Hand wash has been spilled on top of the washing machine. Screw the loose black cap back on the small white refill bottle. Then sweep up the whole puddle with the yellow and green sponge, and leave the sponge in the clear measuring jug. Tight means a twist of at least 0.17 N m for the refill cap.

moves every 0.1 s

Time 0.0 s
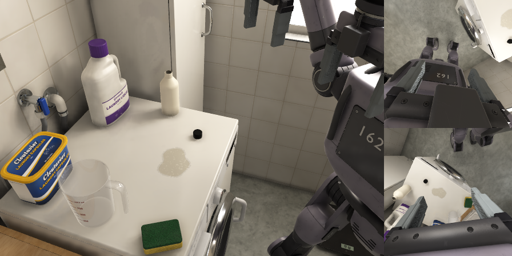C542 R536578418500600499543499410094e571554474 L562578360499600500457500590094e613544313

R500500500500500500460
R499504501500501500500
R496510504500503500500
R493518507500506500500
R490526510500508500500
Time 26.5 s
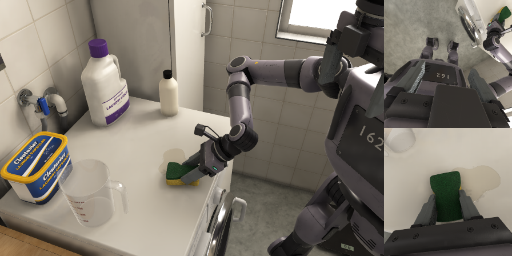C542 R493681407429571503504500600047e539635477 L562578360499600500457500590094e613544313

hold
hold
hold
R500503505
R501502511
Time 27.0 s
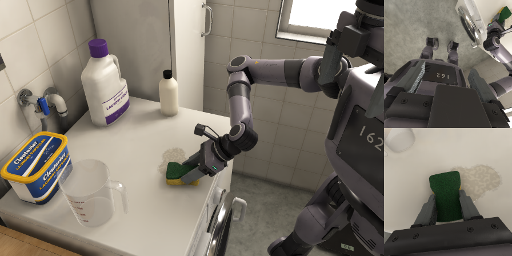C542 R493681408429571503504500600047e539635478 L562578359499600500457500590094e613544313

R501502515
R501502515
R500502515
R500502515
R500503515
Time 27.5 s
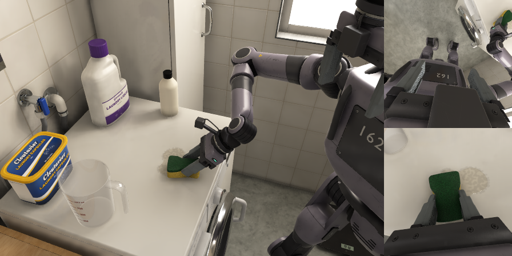C542 R493681415429571502504500600047e543630484 L562578360499600500457500590094e613544313

R501503515
R501502515
R501502516
R501502516
R501503515
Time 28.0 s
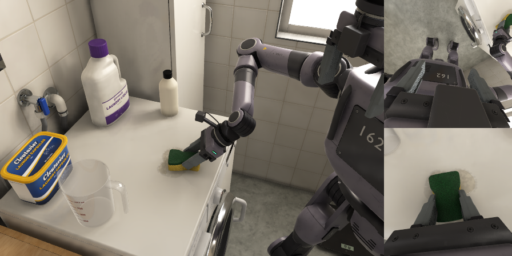C542 R494681422429571503504500600047e547625489 L562578359499600500457500590094e613544313

R500503515
R500502515
R501502516
R501503515
R501503514
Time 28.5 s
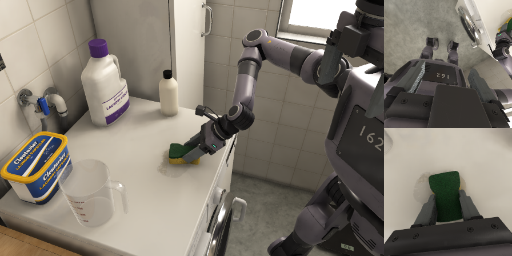C542 R494681429429571502504500600047e552619493 L562578359499600500457500590094e613544313

R501502512
R501502510
R500503508
R500503507
R500502508
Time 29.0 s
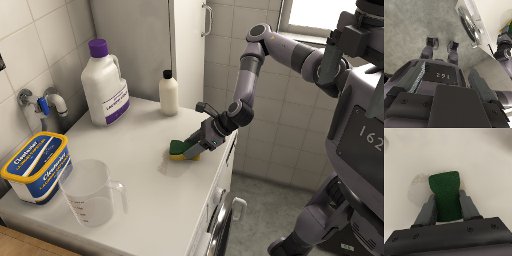C542 R494681433429571502504500600047e555616495 L562578359499600500457500590094e613544313

R500502508
R501503507
R501503507
R500502508
R500502508
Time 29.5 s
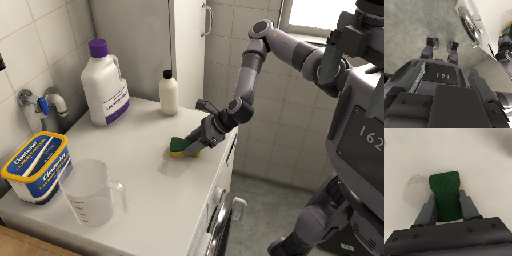C542 R494681436429571502504500600047e557613497 L562578359499600500457500590094e613544313

R500502507
R500502507
R500502508
R499503508500501500500
R498503508
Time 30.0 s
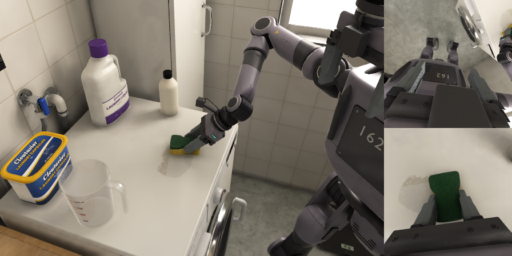C542 R494681439429571502504501600047e558611498 L562578359499600500457500590094e613544313

R496502508
R493502508
R490502507
R488502506
R488502506
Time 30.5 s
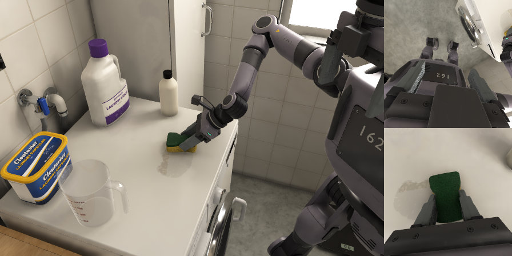C542 R490681442429571503504500600047e559610498 L562578360499600500457500590094e613544313

R488502506
R488502505
R488502505
R488502505
R488502505
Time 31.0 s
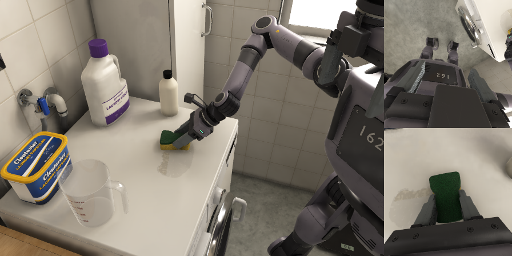C542 R485681444429571503505500600047e559610498 L562578360499600500457500590094e613544313

R488502505
R488502505
R488502503
R489502500
R492502492
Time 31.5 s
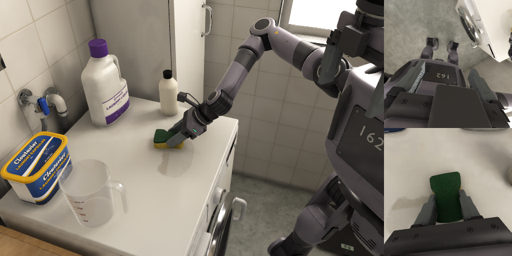C542 R480681445429571503505500600047e557612497 L562578360499600500457500590094e613544313

R495502485
R497502480
R499502479
R499502478
R499502479
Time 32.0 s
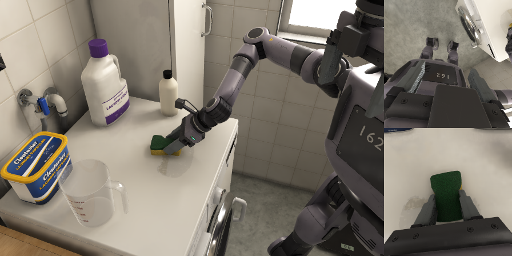C542 R479681436429570504505500600047e552618494 L562578360499600500457500590094e613544313

R499502479
R500502479
R500502479
R499502478
R499502478
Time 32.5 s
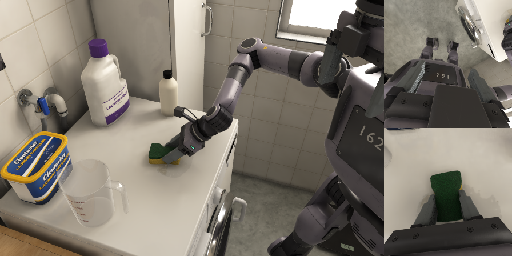C542 R478681427429570504505500600047e547625489 L562578360499600500457500590094e613544313

R499502479
R499502480e488509487
R499502479
R499502479
R500502479500499499500
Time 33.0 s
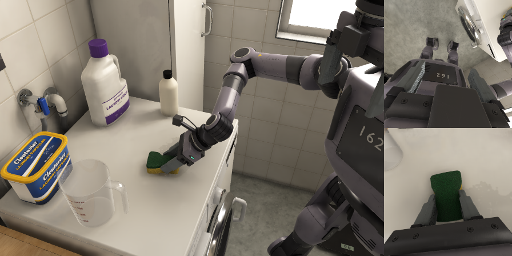C542 R478681417429570504505500600047e541630483 L562578360499600500457500590094e613544313

R500502482
R500502485
R500502489
R500502491
R500502493
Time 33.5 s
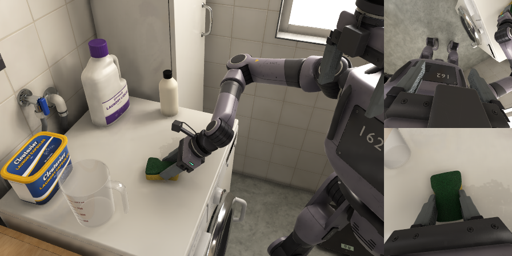C542 R478681412429571504505500600047e538633478 L562578360499600500457500590094e613544313

R500502493
R500502492
R500502492
R500502492
R500502492
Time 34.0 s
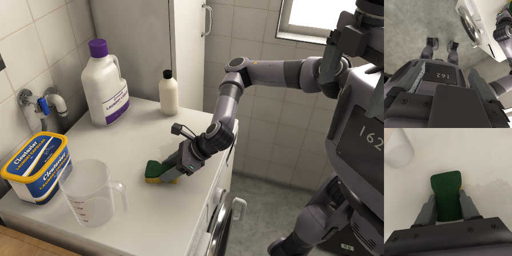C542 R477681408429571503505500600047e537635476 L562578360499600500457500590094e613544313

R500502492
R499502492
R499502492
R500502493
hold
